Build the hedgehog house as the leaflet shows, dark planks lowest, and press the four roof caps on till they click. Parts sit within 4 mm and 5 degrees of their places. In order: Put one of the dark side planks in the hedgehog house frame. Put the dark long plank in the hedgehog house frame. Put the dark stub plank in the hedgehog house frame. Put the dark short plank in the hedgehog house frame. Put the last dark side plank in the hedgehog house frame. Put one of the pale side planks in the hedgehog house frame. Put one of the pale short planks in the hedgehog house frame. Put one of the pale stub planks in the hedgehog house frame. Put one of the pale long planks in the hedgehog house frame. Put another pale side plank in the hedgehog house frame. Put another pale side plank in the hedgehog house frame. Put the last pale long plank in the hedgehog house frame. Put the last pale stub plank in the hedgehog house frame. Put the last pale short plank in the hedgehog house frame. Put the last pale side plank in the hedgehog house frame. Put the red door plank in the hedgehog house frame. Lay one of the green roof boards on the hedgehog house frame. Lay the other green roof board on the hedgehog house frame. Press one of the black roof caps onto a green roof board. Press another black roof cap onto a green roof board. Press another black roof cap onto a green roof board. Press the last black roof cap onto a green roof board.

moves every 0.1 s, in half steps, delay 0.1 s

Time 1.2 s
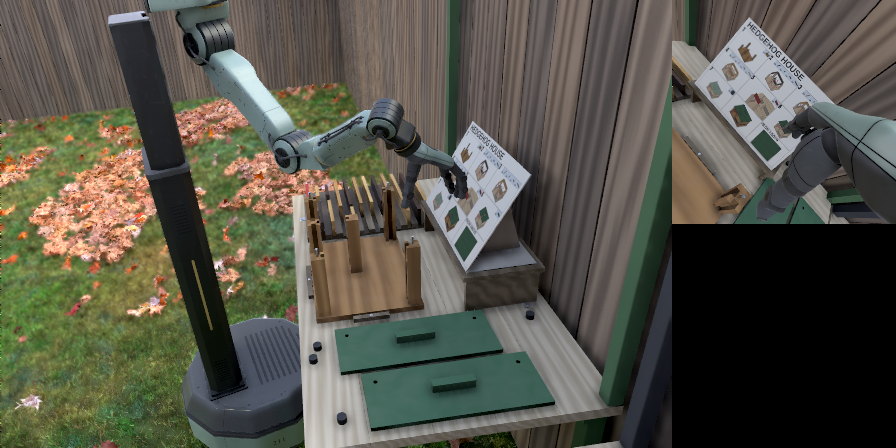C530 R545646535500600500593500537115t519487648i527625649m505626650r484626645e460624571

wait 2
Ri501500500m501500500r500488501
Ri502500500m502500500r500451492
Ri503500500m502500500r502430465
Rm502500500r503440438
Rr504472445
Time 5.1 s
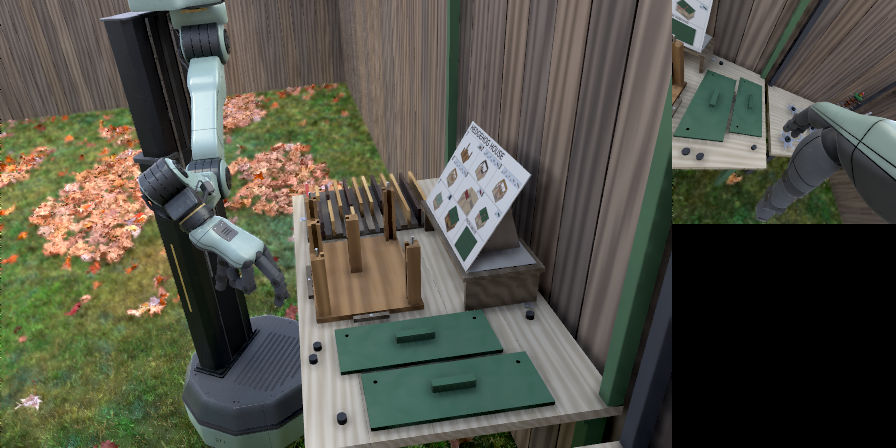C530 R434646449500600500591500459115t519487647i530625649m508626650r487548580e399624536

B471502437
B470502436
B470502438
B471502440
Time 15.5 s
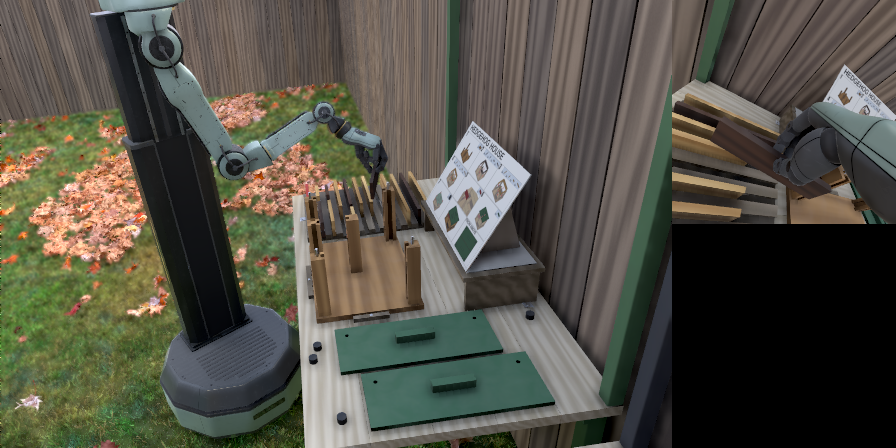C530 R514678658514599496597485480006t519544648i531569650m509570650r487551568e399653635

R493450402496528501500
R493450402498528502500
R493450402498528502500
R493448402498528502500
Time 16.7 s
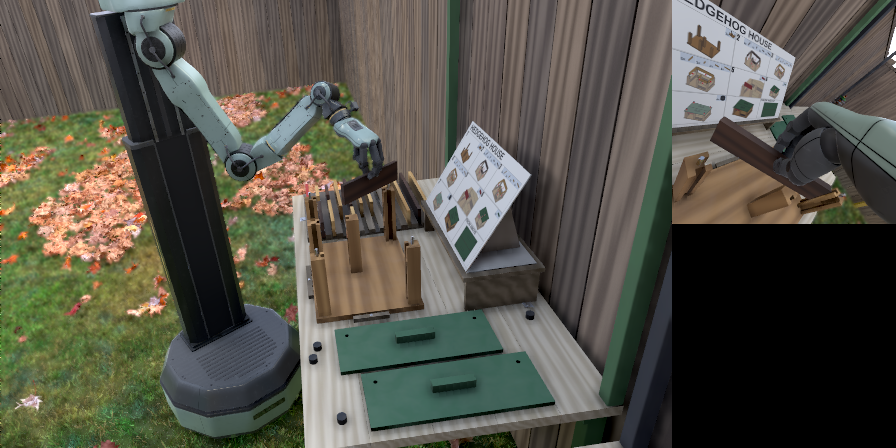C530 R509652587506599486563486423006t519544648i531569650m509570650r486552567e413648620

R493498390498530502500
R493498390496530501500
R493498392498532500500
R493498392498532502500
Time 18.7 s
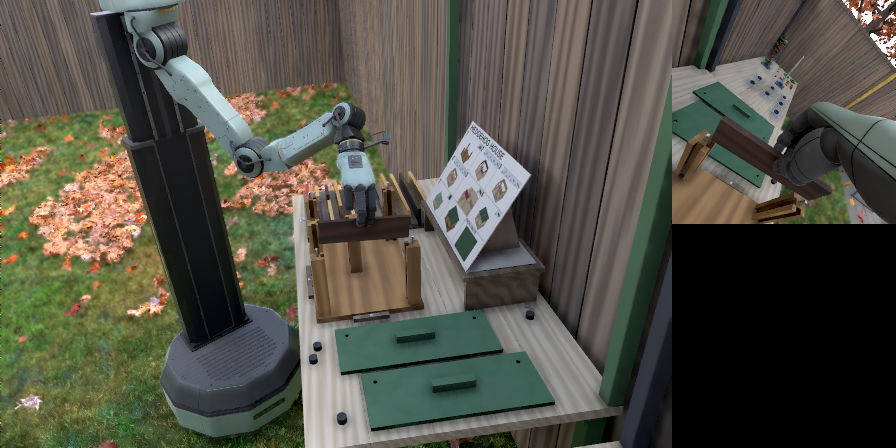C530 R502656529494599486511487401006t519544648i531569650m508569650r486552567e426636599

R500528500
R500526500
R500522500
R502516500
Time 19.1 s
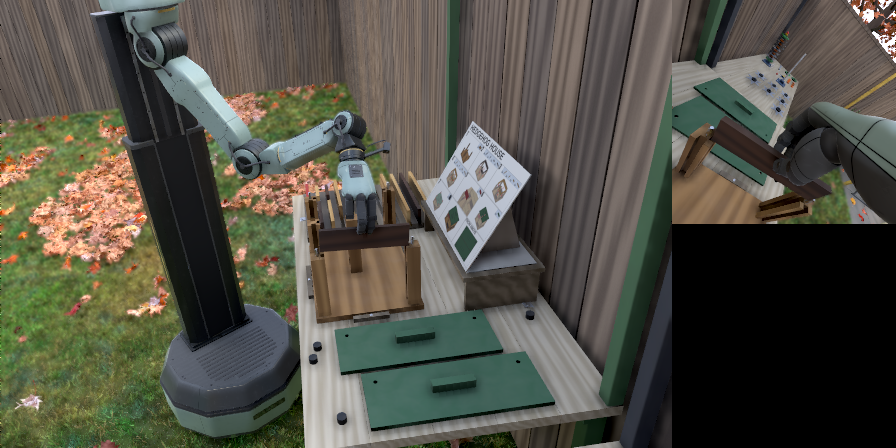C530 R502662529494599486511487401006t519544648i531569650m508569650r486552567e424637599

R506510501
R504508501500500498500
R498510502501500494500
R494514501501500492500
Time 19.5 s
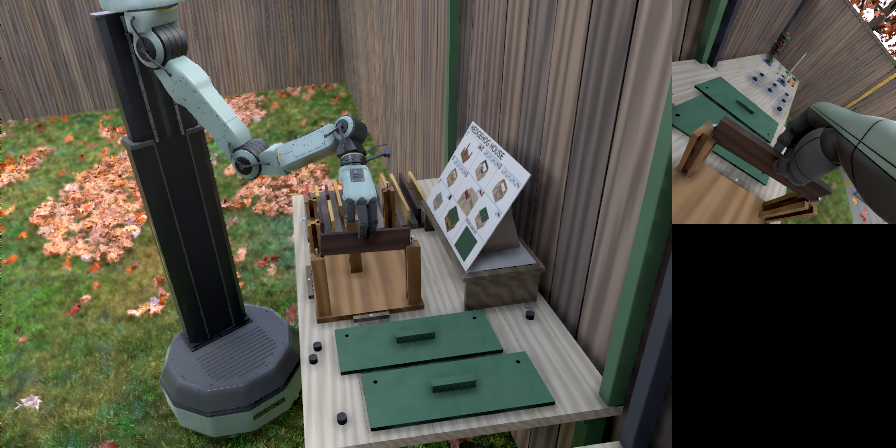C530 R503664529495599487510487401006t519544648i531569650m508569650r486552567e424638600

R494516499501500492500
R494518497501500494500
R494520499501500496500
R496518499
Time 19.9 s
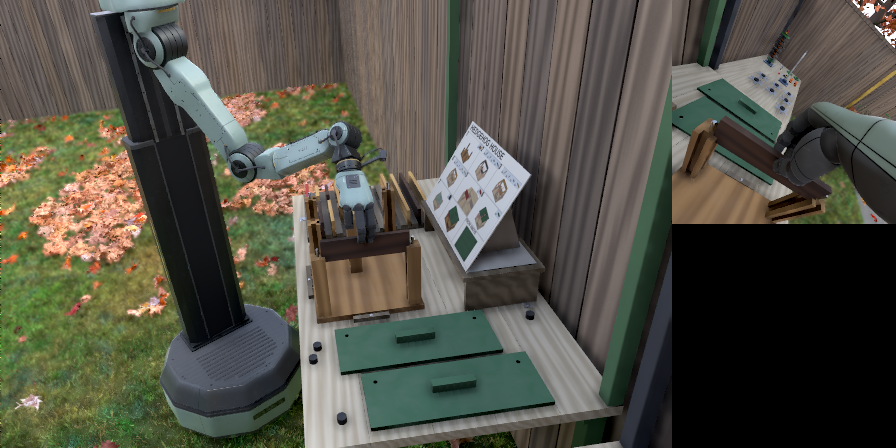C530 R502669529501599487510487401006t519544648i531569650m508569650r486552567e419641601

hold
R500500500
hold
hold
R500522500
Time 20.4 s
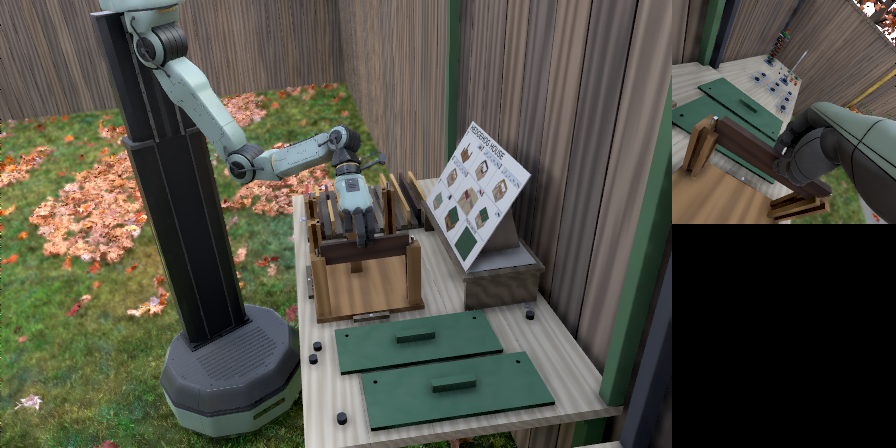C530 R502670529501599487510487401006t519544648i531569650m508569650r486552567e419641601

R500548500
R500570500
R500584500
R500594502
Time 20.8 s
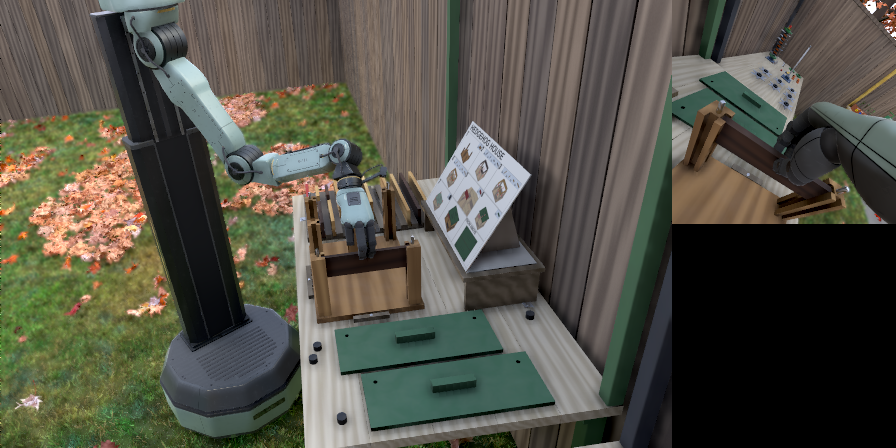C530 R502682529501599487510487401006t519544648i531569650m508569650r486552567e417642602

R500594502
R500588500
R500576500t503522492i497489496m499489495
R500558500t501508498i499496499m500496499
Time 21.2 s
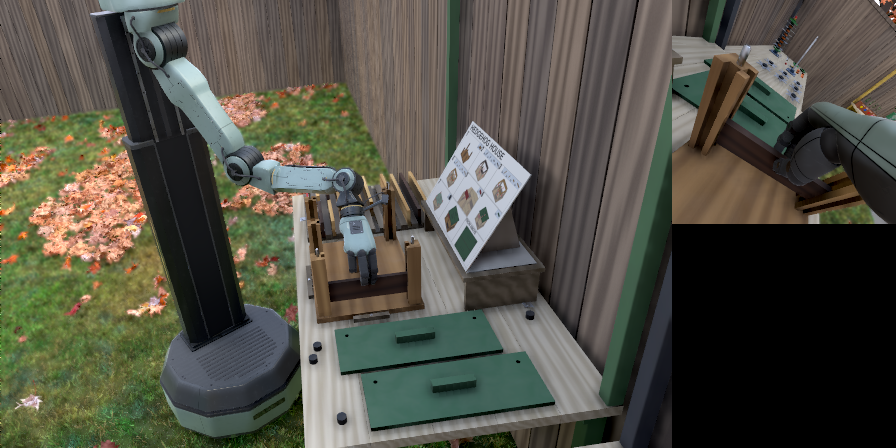C530 R502702529500599488510488401006t519544648i531569650m508569650r486552567e416643602

R500538500t500499500i501500500m500501500
R498518500i501501500
hold
Rt500500499i500501500m500501500
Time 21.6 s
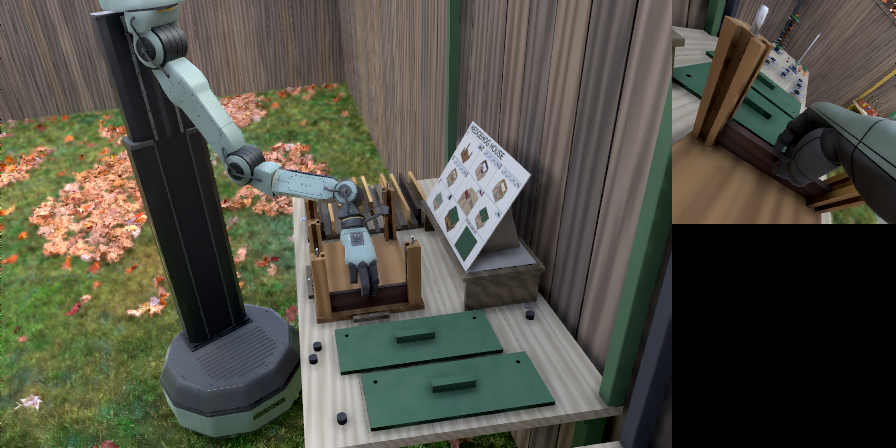C530 R502709529501599487510487401010t519542649i532571650m508571650r486552567e417643602

Rt500498500i500502500m500502500
R500498500t500498500
R502480502
R503458506500498500500i499500500r500498504
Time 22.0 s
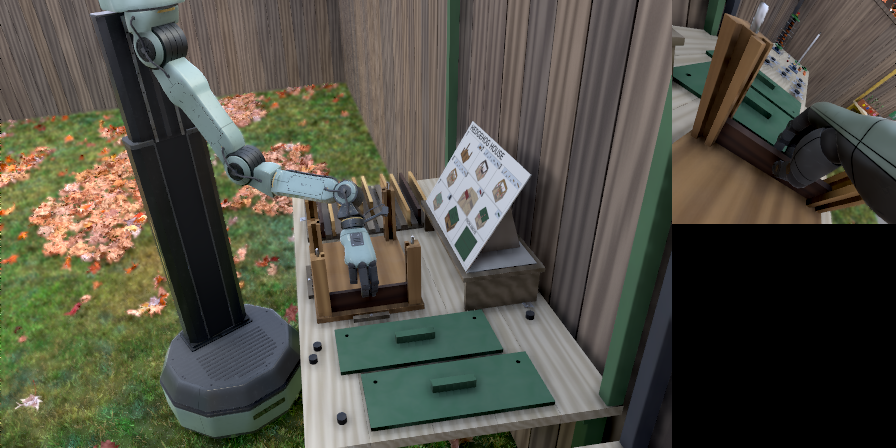C530 R502709529501599487510487401013t519540648i532573650m508573650r486552567e417643602

R507438523500492500500r500499506
R512426544500486500500i499500500r501499506
R517428565500482500500t500499500r501499507
R524434578500478502500r500499506
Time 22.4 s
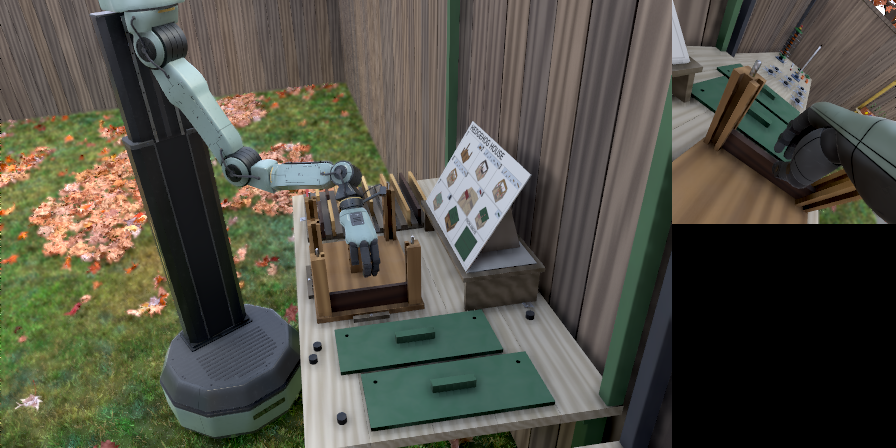C530 R504693538503599487519487403014t519540648i531573650m508573650r487550575e413646606

R525440584500474502500r500499505
R526440586500474500500
R526446588502474500500
R526452590502472500500
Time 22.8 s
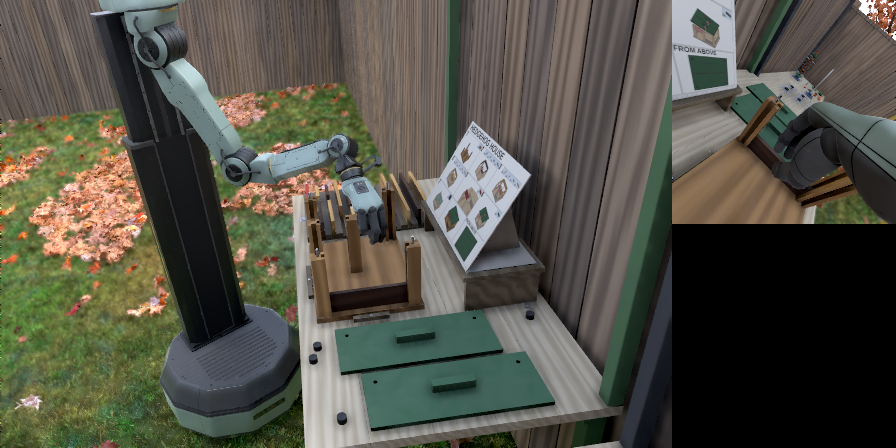C530 R510681555505599487536486408014t519539648i531573650m508573650r487549579e411647611

R527460595500470500500
R529468599500470500500
R529472599502470500500
R529472599502470500500
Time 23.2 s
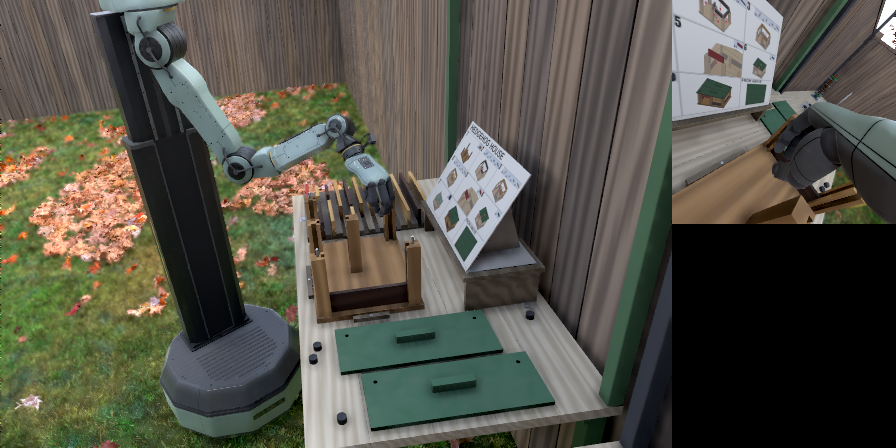C530 R517672579508599488558486420014t519539648i531573650m508573650r487549579e411648619

R529472599500470500500
R529472599502470500500
R529474599502470500500
R531476599502470498500
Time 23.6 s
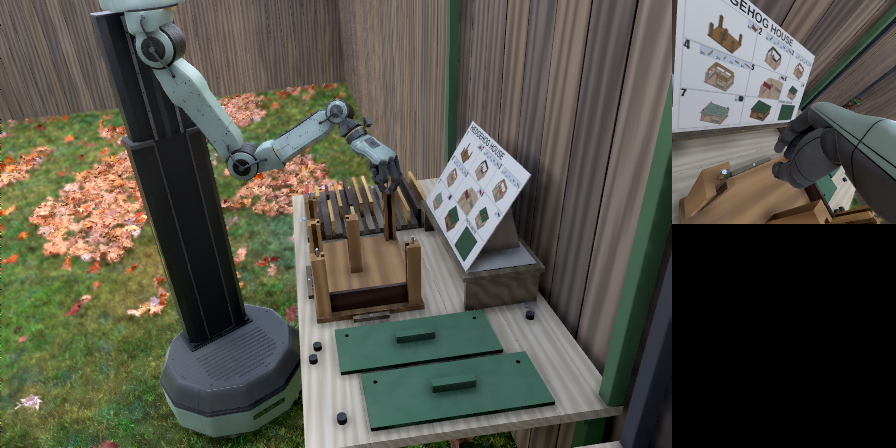C530 R522666598510599490573486433015t519539648i531573650m508573650r487549579e412648623

R531488599500470498500
R529502599500470500500
R527524595502472500500
R528542593502472498500
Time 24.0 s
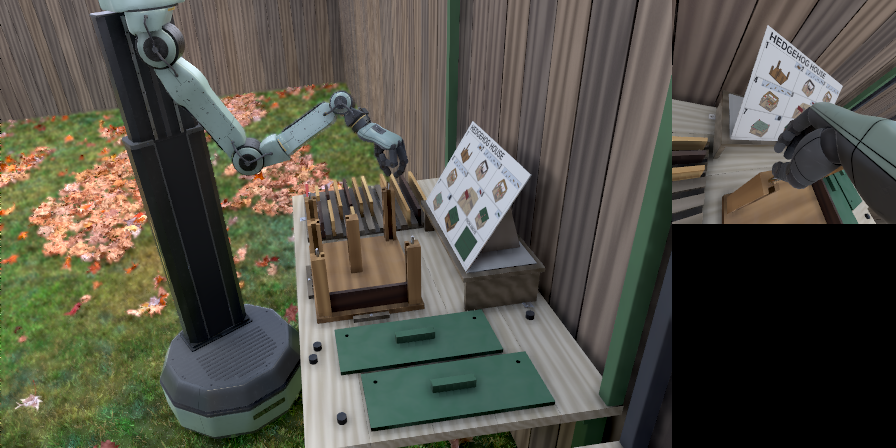C530 R530666624512599493588486454014t519539648i531573650m508573650r487549579e415646630

R526552588502474498500
R524556586502474498500
R525556584502474498500
R525556584502474498500
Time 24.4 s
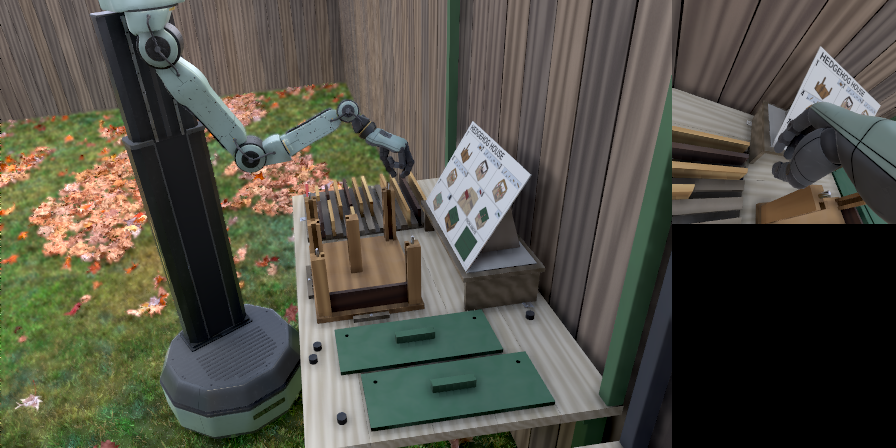C530 R535676641513599495594486470015t519539648i531573650m508573650r487549580e415646633

R527556584500474498500
R524558586500474498500
R524558586502474498500
R524558586502474498500
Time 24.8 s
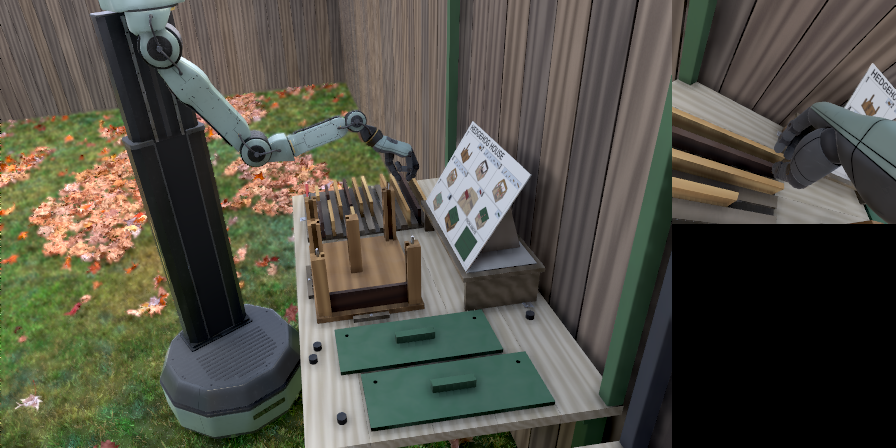C530 R541689661514599498598486490015t519539648i531573650m508573650r487549580e419644638

R525558580502474498500
R522560572502476498500
R515560551502484498500
R508558527502492498500
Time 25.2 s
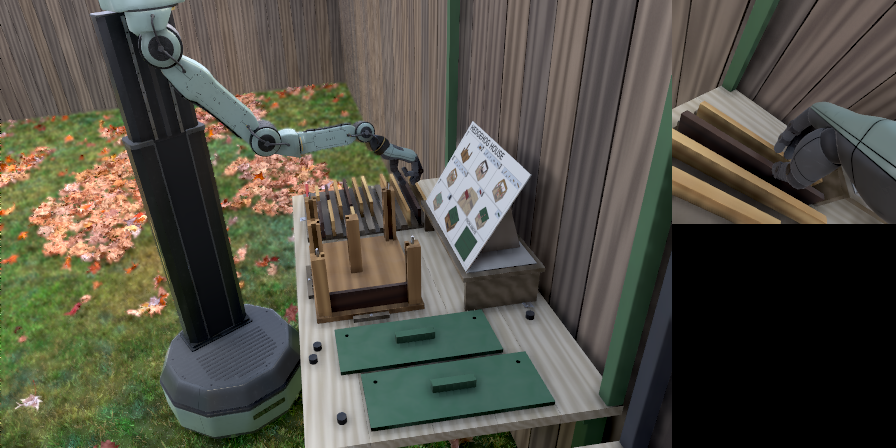C530 R546702678514599501599486508015t519539648i531573650m508573650r487549580e426638643

R503548510
R502532502
R500518498
R500506498
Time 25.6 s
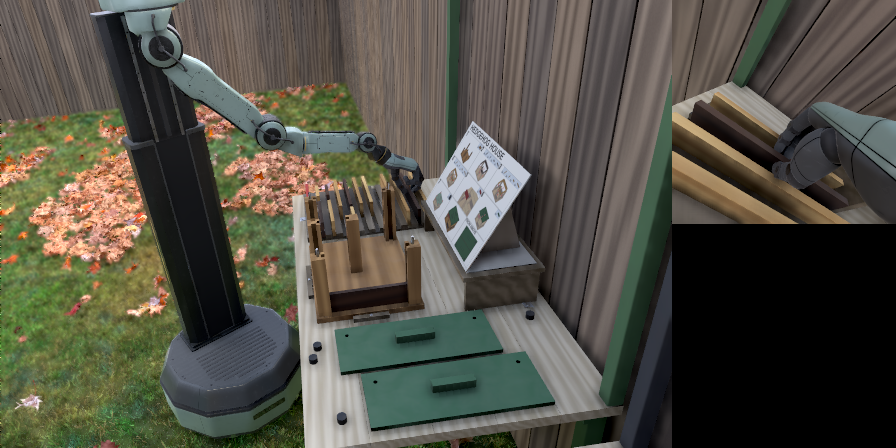C530 R547712681515599502598485510014t519539648i531573650m508573650r487549580e431633646

R500502498500498500500
hold
hold
Rt500501500i500499500m500499500
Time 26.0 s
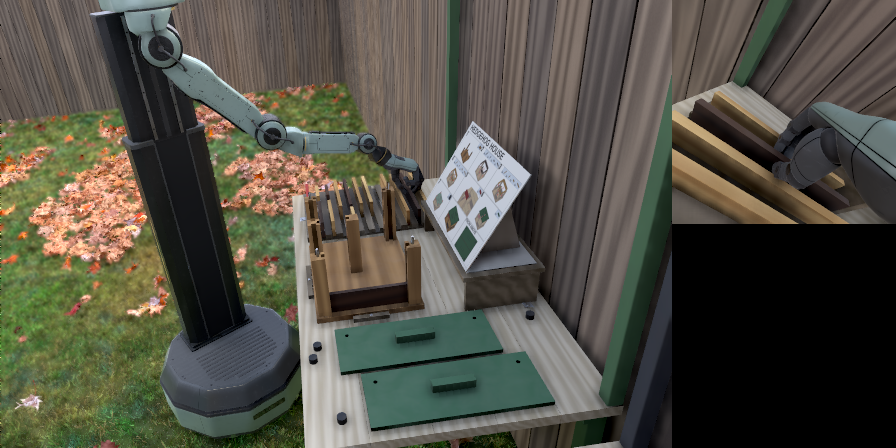C530 R547712681515599502598485511014t519539648i531573650m508573650r487549580e431633646

Rt500504500i500495500m500495500
hold
R498504500t500504500i500495500m500495500
Rt501505499i499497499m500498499
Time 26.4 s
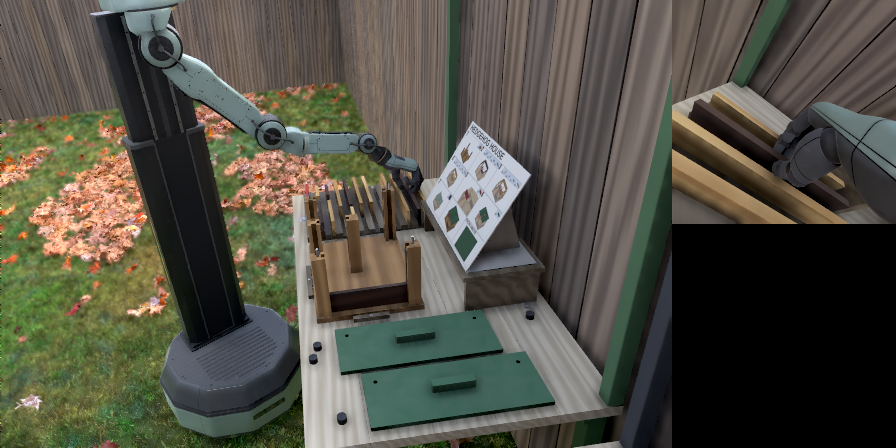C530 R547711681515599502598485511009t519541649i531569650m508569650r487549580e431633646

R500502500t502516495i498493497m500494497r500500497
R500488500t503527489i498488495m499489494
R500470500t504530487i498486494m499487493r500500496
R500450500i498485494m499486493r500500497
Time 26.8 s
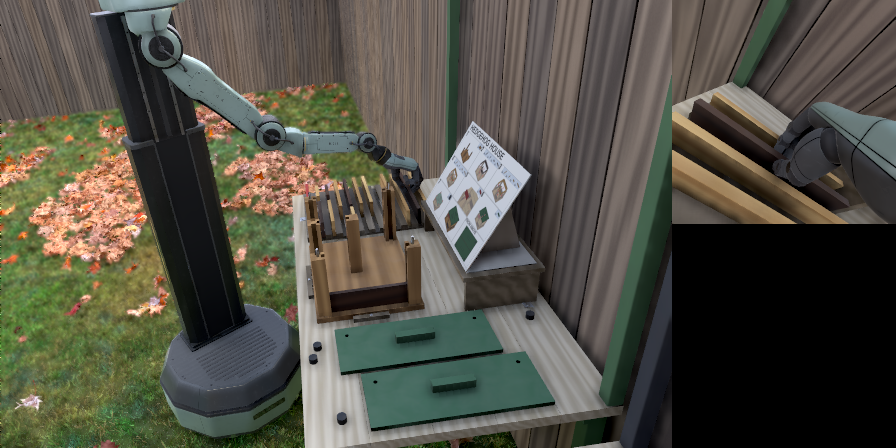C530 R547709681515599502598485511006t519543648i531568650m508569649r487549576e430635645

R498436498t503528488i497485494r500500497
R499418496r500500497
R501402494r500501497
R499396490
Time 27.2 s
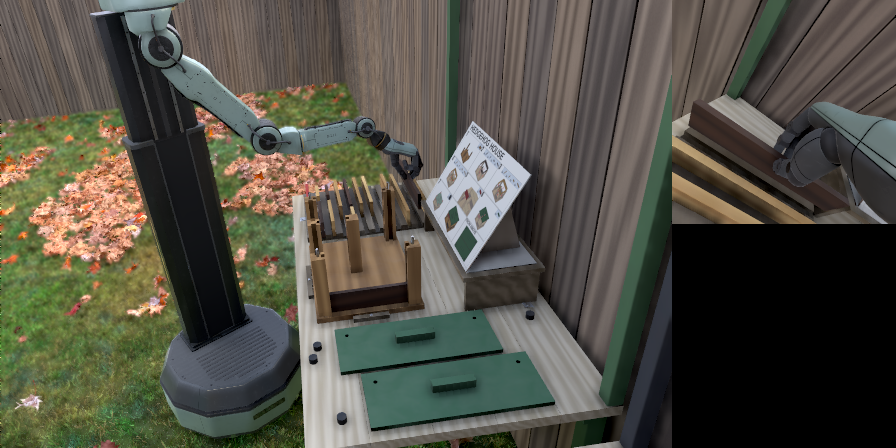C530 R547691680515599502598485511006t519543648i531568650m508569649r487549572e427637644

R498396486r500501497
R495406465
R492422442r500501497
R487446419498500502500
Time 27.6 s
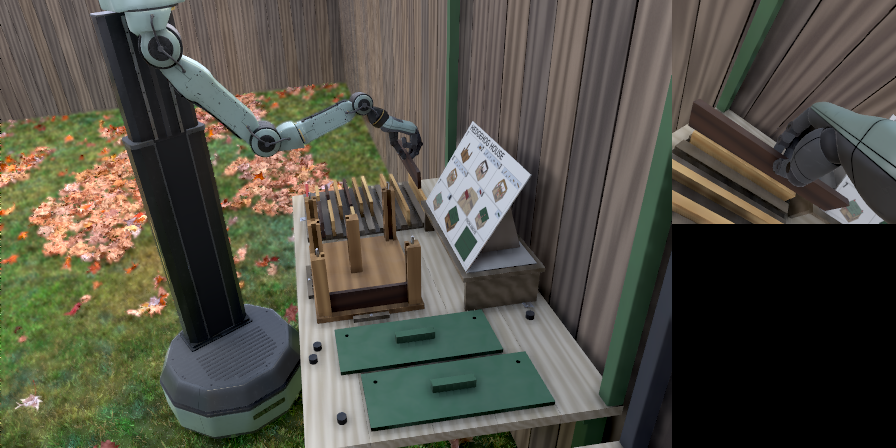C530 R545671672515599502598484511006t519543648i531568650m508569649r487550569e426638641

R483466403
R482476397r500501499
R482476397498500500500
R482478397
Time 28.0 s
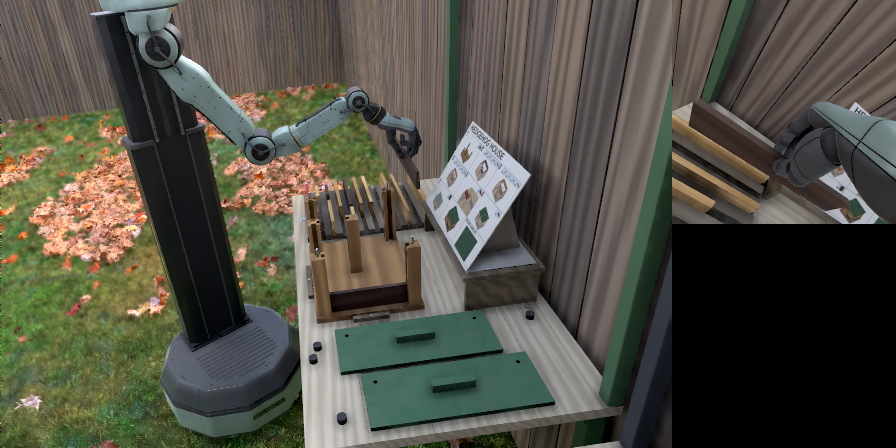C530 R542665653515599501598485511006t519543648i531568650m508569649r487551568e424641634

R482478397
R482478397498500502500
R484476399
R484476399498500500500
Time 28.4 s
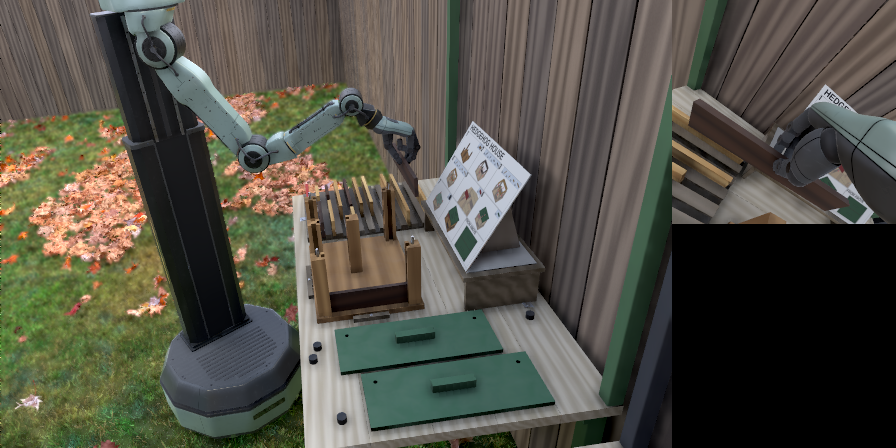C530 R537659627515599500598485512006t519543648i531568650m508569649r487552567e421643622

R482476399
R482476399
R482476399498500500500
R482482399
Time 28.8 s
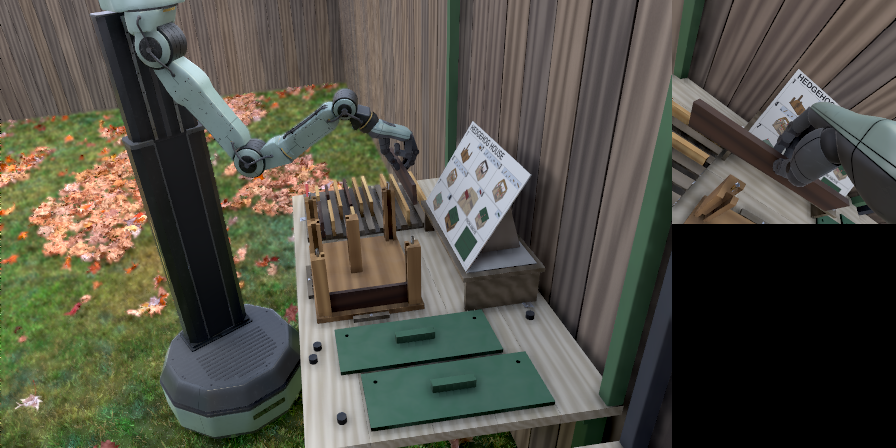C530 R533654604516599499598484512006t519543648i531568650m508569649r487552567e421643613

R482486397498500502500
R484492399
R483498407
R486502425498500500500
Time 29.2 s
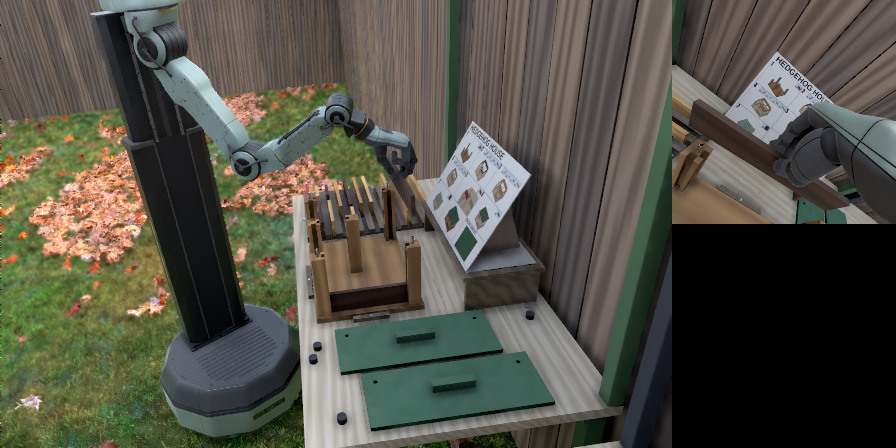C530 R530652584516599498598485512006t519543648i531568650m508569649r487552567e421641605

R491506448
R495504475
R497502494
hold
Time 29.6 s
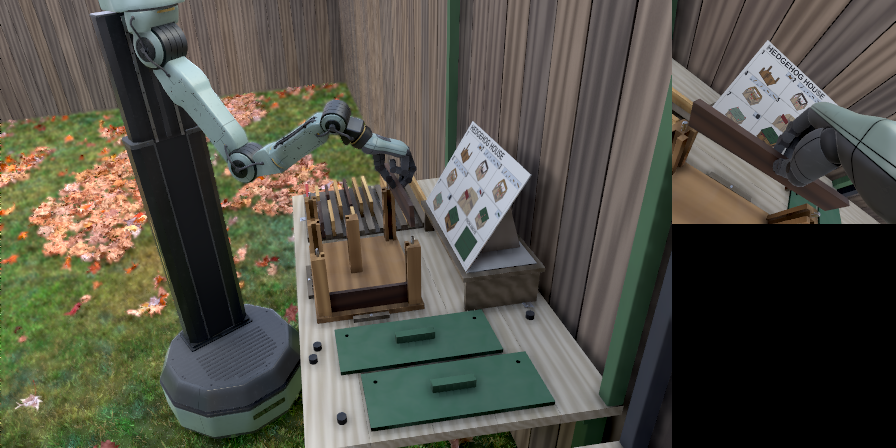C530 R528653575516599497598485513006t519543648i531568650m508569649r487552567e420640600

hold
R502514500499502504500
R502528500499504508500
R502532500
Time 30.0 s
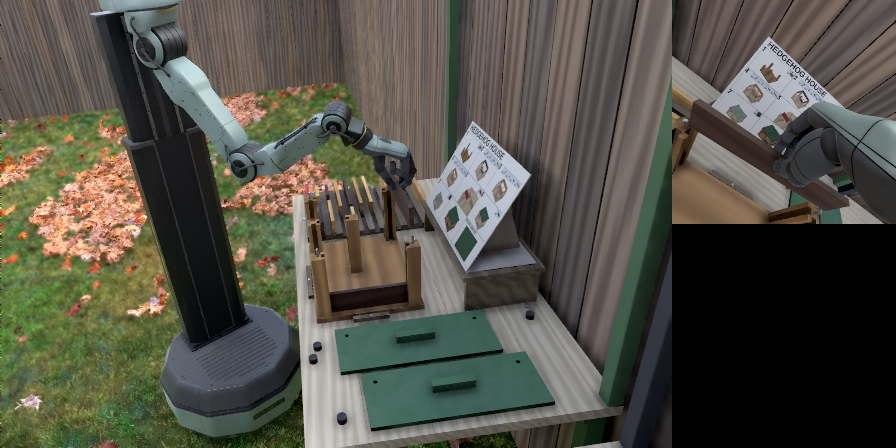C530 R528656575513599497598487512006t519543648i531568650m508569649r487552567e420640600

R502528500
R500524500
R498520500
R497514504
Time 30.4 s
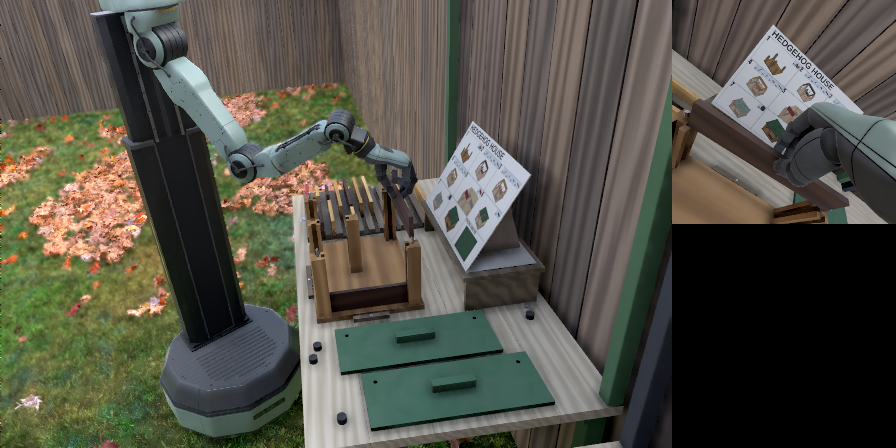C530 R528662575512599497599488511006t519543648i531568650m508569649r487552567e420641601

R499508508
R499508504502500500500
R500510498506500501500
R501514496506500501500
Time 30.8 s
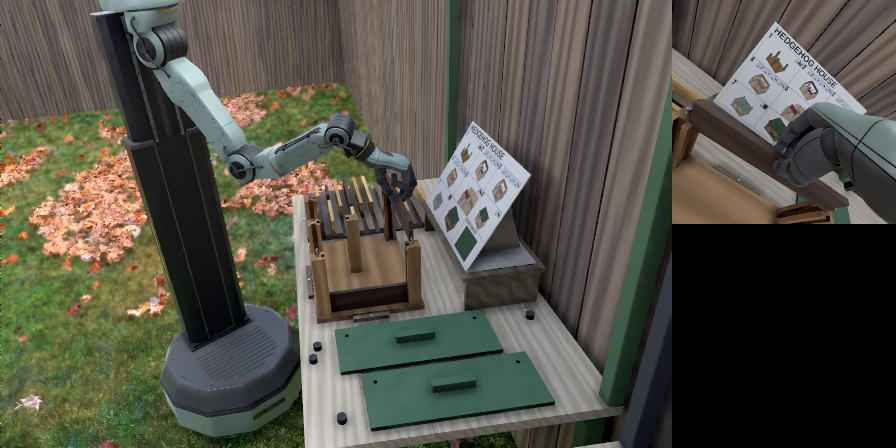C530 R528665575512599498599488511006t519543648i531568650m508569649r487552567e419642602

R501516496506500501500
R500520498
R500520498
R498514498
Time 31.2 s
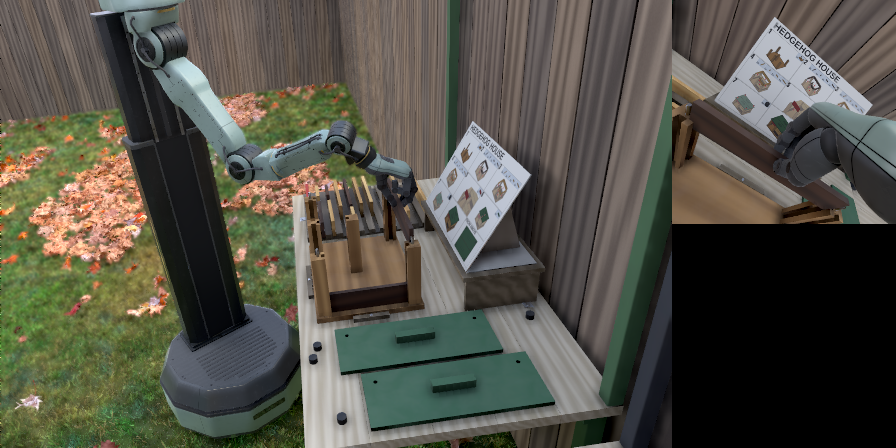C530 R528669574511599501599489510006t519543648i531568650m508569649r487552567e418642601

hold
hold
hold
R500520500
R500546500
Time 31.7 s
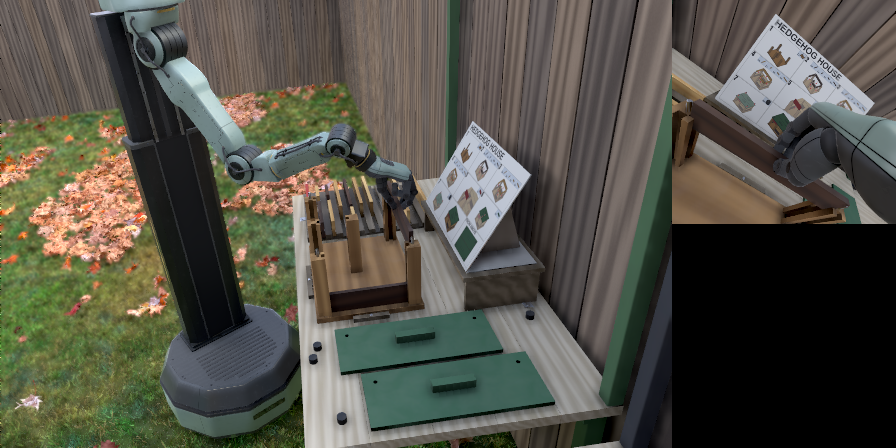C530 R528670574512599501599488510006t519543648i531568650m508569649r487552567e418642601

R500570500
R500584500
R498594500
R498594500500500498500
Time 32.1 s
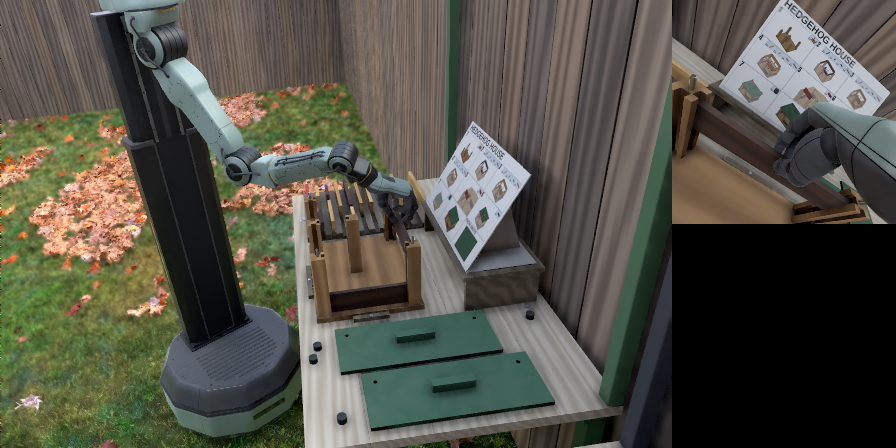C530 R528685574511599501599489510006t519543648i531568650m508569649r487552567e416643602

R498588502
R500578500t503522492i498489496m499490495
R500558500t501507498i499496499m500496499
R500538500t500499500i500501500m500501500
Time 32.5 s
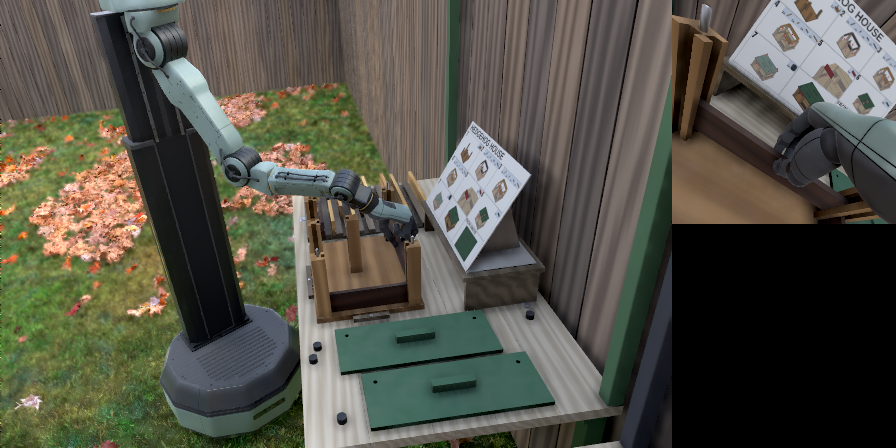C530 R528704574511599502599488510006t519543648i531568650m508569649r487552567e415644602

R500518500
Ri500501500
Rt500500499i500501500m500501500
Rt500498500i500502500m500502500
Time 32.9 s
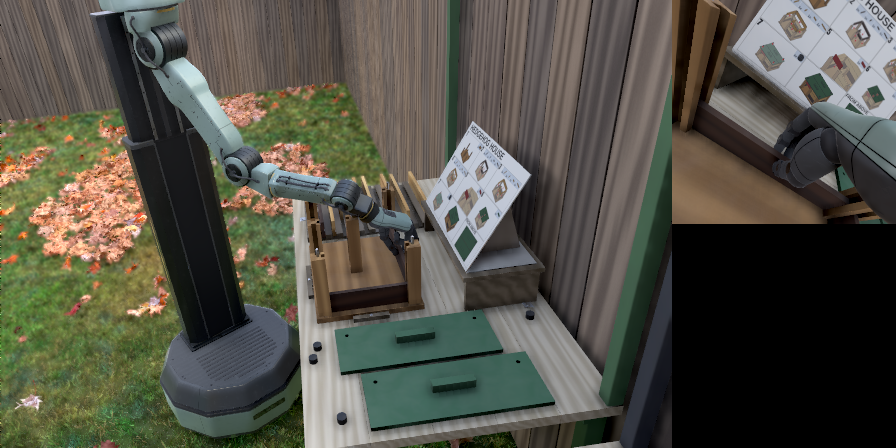C530 R528709574512599501599488510010t519541648i531570650m508570650r487552567e415644602

R498496500
R497472504
R496444512r500499502
R490426531500500502500i500501500r500498506
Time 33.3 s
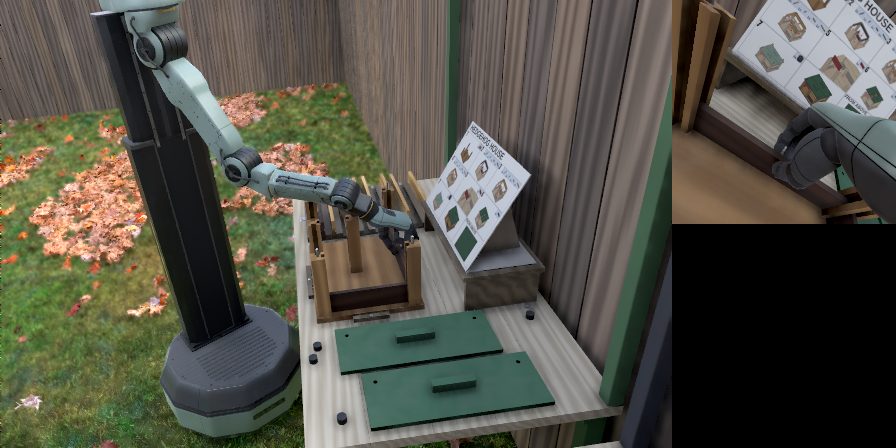C530 R528705575512599501599488510013t519540648i531572650m508572650r487552568e414645603

R481420548r500499506
R477420561r500499507
R475422567500500502500m500501500r500499506
R474424569501500504500r500499505
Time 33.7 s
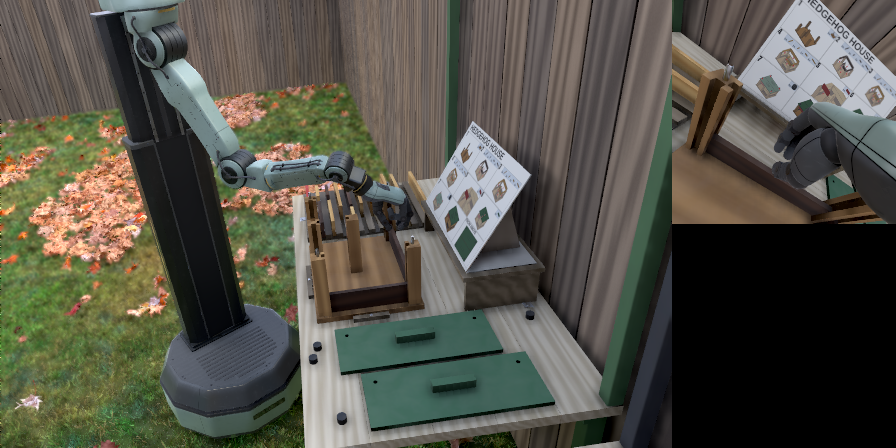C530 R524687586512599501599488510014t519539648i531573650m508572650r487550575e408649609

R474426569501498504500r500499503
R474426571501498504500
R472432575
R470450583499500504500
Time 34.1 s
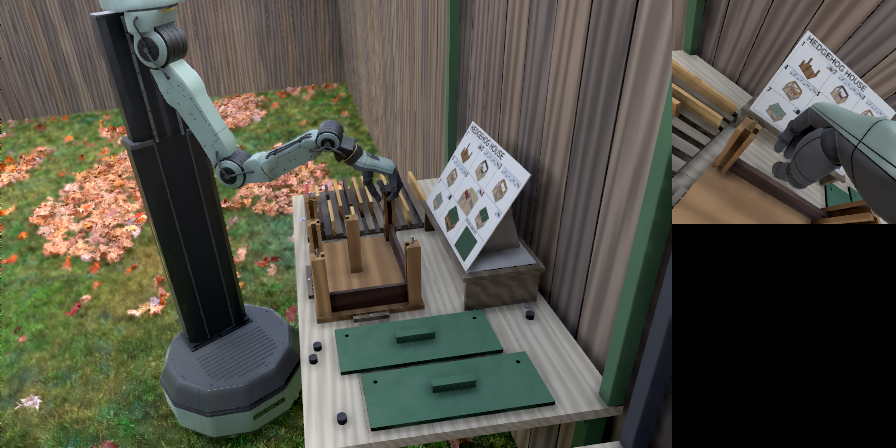C530 R518673600510600501599490510014t519539648i531573650m508573650r487548579e406650613

R467470592499500504500
R464486600501500504500
R462494600501498504500
R462498598499498504500
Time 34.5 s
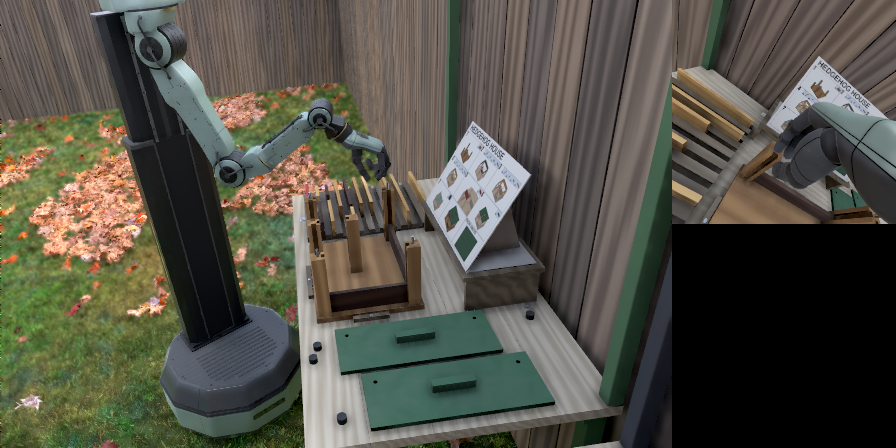C530 R511665620508600500599492510014t519539648i531573650m508573650r487548579e402652620

R462498598499500504500
R462500600501500504500
R464500598501500504500
R462500598501500504500
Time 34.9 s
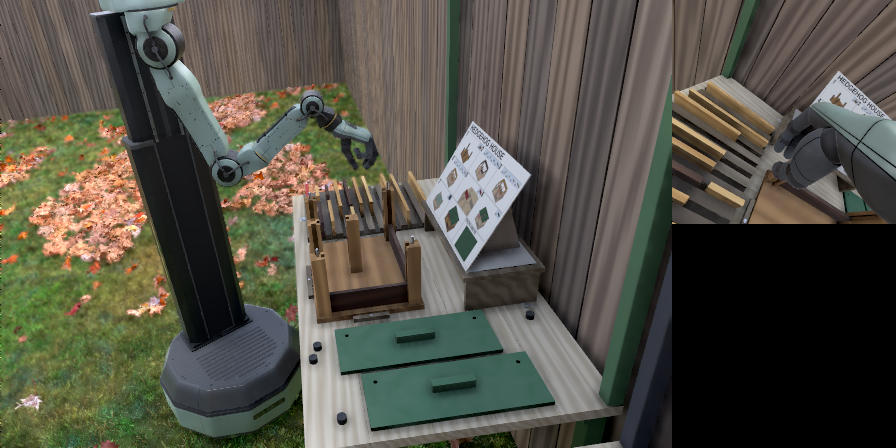C530 R501665644505600500599495510014t519539648i531573650m508573650r487548579e396654629

R462498598501498504500
R462498598499498504500
R464498598499500504500
R465498596501500504500
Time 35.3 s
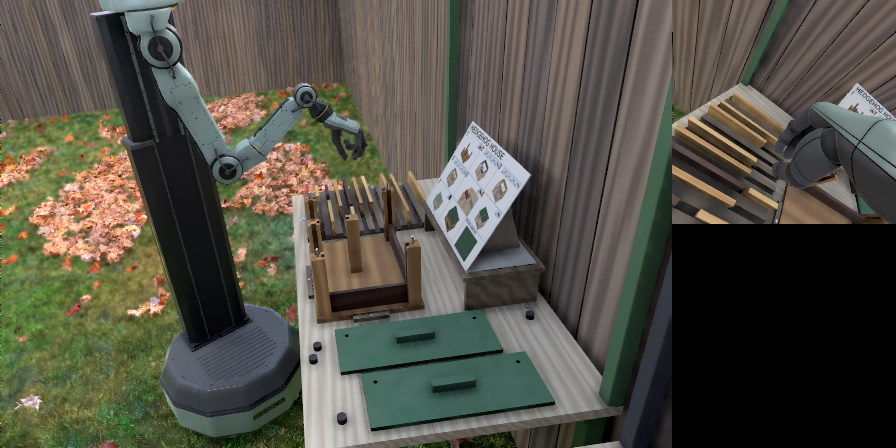C530 R494665664503600500599497510014t519539648i531573650m508573650r487548579e394654633

R465498592
R471498577
R478500556500500502500
R488500531
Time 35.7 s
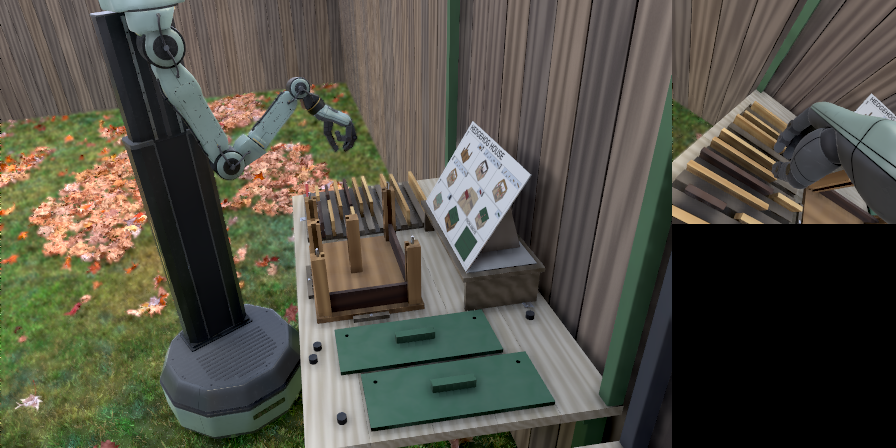C530 R486664685501600500599499510014t519539648i531573650m508573650r487548579e394653641

R497500510502498502500
hold
hold
R489524505501500496500
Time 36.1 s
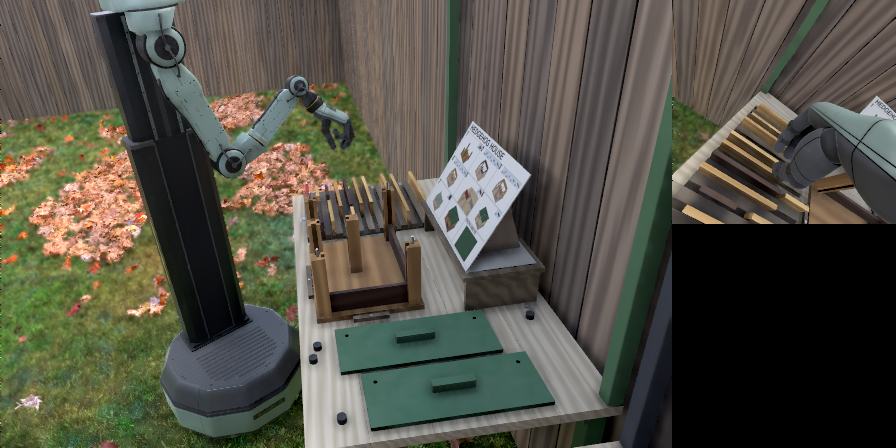C530 R485664688500600500599500511014t519539648i531573650m508573650r487548579e394653641

R478552513501500494500
R467574520501500492500
R461586521501500490500
R459594523501500490500
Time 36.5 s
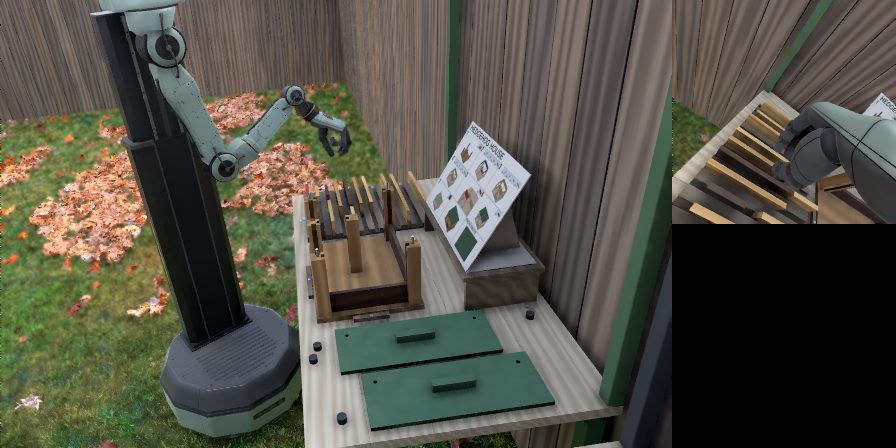C530 R479677691505600500599495511015t519539648i531573650m508573650r487548579e382656635

R459596523501500490500
R461594523502500488500
R465590519503500490500
R476578513503498494500
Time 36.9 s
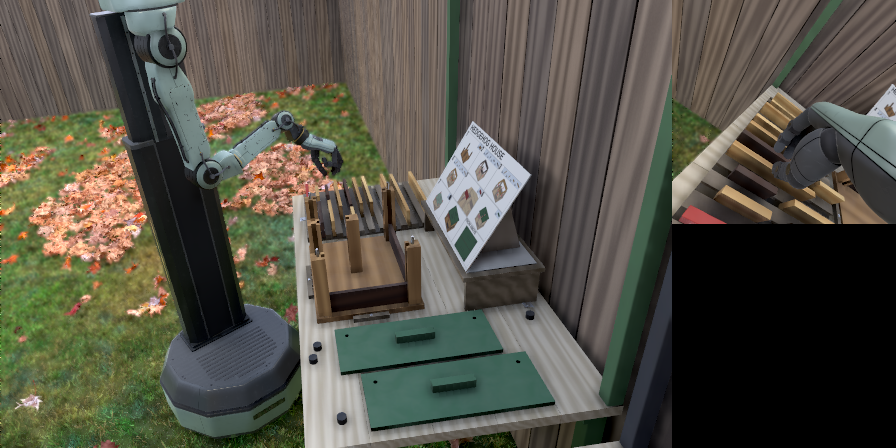C530 R471698696513599501599487510015t519539648i531573650m508573650r487548579e372658629

R487562506
R494546503500500498500
R498530502
R498516502
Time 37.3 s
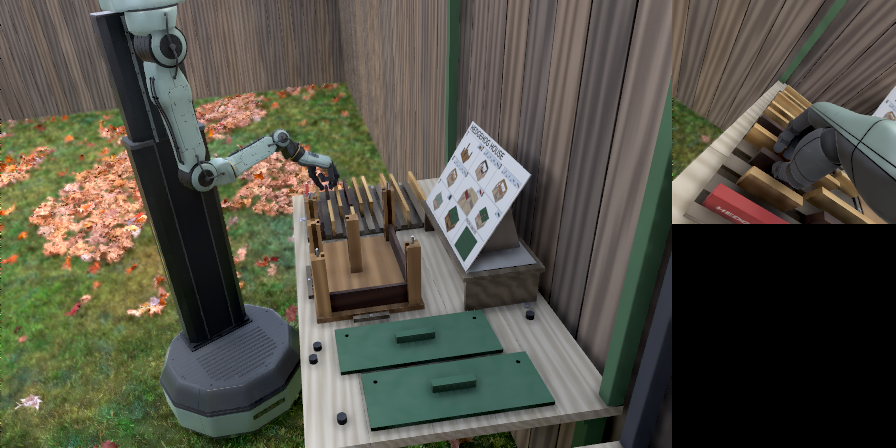C530 R468711698515599501598485511015t519539648i531573650m508573650r487548579e371658627

R500504500
hold
hold
hold
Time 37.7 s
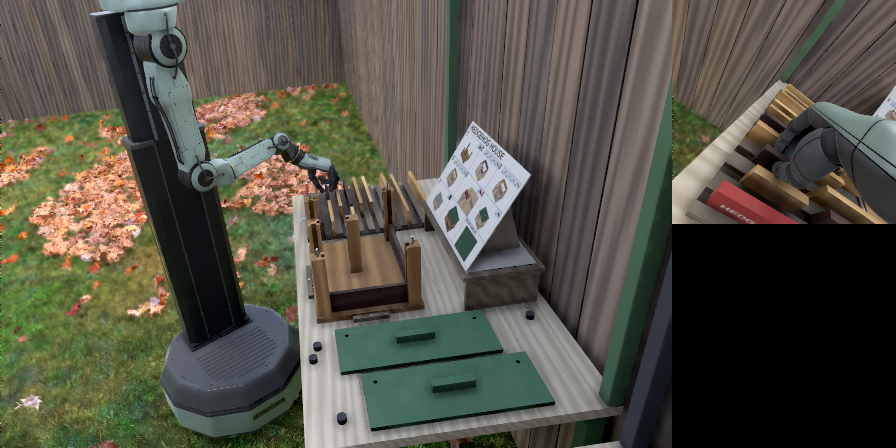C530 R468712698515599502598485511014t519539648i531573650m508573650r487548579e371658627

Rt500501500i500498500m500498500
R500502500t500504500i500494500m500495500
hold
Rt500504500i500494499m500495500
